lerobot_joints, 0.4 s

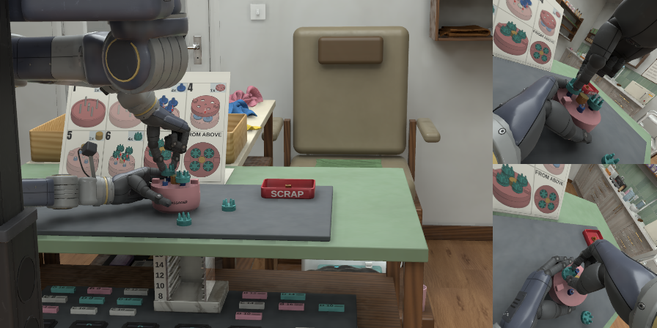R joints -64 87 100 86 -105 -45 30, 556 -135 108, 2 -2 -100, 72 -69 3, 5, tips 15 32 124, 16 60 126, 7 45 63, -10 43 56, -22 42 51. L joints 4 27 -43 59 118 -28 -31, 535 -153 54, -11 -96 -25, -97 16 -20, 96, tips 15 10 123, 23 -106 124, 5 -102 126, -12 -101 123, -28 -97 106. Torso joints 619. Base. Camera -1136 -505 485, 97 12 -22, 12 -99 -1
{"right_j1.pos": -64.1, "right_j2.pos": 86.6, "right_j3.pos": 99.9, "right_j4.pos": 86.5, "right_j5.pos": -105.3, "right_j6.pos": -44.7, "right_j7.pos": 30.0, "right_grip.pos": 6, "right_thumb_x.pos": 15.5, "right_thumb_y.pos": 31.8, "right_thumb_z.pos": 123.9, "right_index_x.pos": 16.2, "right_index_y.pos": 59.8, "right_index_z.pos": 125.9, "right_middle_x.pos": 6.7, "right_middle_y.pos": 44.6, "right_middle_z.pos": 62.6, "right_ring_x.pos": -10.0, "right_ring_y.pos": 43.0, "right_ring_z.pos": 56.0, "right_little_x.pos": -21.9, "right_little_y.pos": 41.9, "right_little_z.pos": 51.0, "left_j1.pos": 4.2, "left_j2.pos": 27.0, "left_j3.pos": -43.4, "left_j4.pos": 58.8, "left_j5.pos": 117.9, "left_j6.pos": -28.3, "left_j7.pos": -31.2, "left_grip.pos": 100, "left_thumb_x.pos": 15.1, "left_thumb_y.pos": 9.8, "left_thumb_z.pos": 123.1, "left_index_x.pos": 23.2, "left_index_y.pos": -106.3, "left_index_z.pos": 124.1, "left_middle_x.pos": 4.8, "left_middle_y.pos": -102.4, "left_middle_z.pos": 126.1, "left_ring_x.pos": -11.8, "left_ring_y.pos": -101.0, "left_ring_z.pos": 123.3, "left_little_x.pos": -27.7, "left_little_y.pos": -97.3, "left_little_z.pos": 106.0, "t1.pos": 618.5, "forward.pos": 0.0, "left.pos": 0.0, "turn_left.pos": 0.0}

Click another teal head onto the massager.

{"right_j1.pos": -63.7, "right_j2.pos": 84.8, "right_j3.pos": 100.8, "right_j4.pos": 85.3, "right_j5.pos": -104.3, "right_j6.pos": -44.0, "right_j7.pos": 30.9, "right_grip.pos": 0, "right_thumb_x.pos": 18.8, "right_thumb_y.pos": 55.0, "right_thumb_z.pos": 115.2, "right_index_x.pos": 19.9, "right_index_y.pos": 35.5, "right_index_z.pos": 115.8, "right_middle_x.pos": 6.6, "right_middle_y.pos": 43.9, "right_middle_z.pos": 63.2, "right_ring_x.pos": -10.2, "right_ring_y.pos": 43.1, "right_ring_z.pos": 55.6, "right_little_x.pos": -21.3, "right_little_y.pos": 41.1, "right_little_z.pos": 51.3, "left_j1.pos": 4.2, "left_j2.pos": 27.4, "left_j3.pos": -43.8, "left_j4.pos": 58.1, "left_j5.pos": 117.5, "left_j6.pos": -28.1, "left_j7.pos": -30.1, "left_grip.pos": 88, "left_thumb_x.pos": 15.1, "left_thumb_y.pos": -1.2, "left_thumb_z.pos": 125.1, "left_index_x.pos": 18.7, "left_index_y.pos": -99.0, "left_index_z.pos": 126.4, "left_middle_x.pos": 5.5, "left_middle_y.pos": -89.9, "left_middle_z.pos": 126.5, "left_ring_x.pos": -11.6, "left_ring_y.pos": -96.9, "left_ring_z.pos": 124.2, "left_little_x.pos": -28.1, "left_little_y.pos": -98.5, "left_little_z.pos": 104.9, "t1.pos": 618.0, "forward.pos": 0.0, "left.pos": 0.0, "turn_left.pos": 0.0}
